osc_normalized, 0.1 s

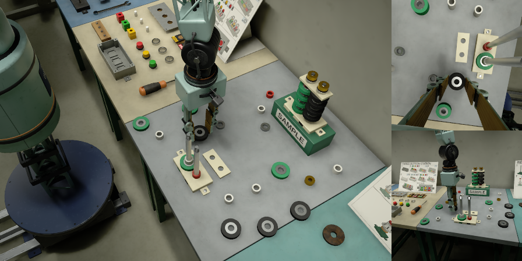R 507 -425 47, 0 0 -100, -100 0 0, 54. Camera 159 -1014 970, 29 52 -81, 87 -49 0

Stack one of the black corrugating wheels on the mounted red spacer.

[-0.009, -0.011, 0.142, -0.001, 0.016, 0.000, 0.48]
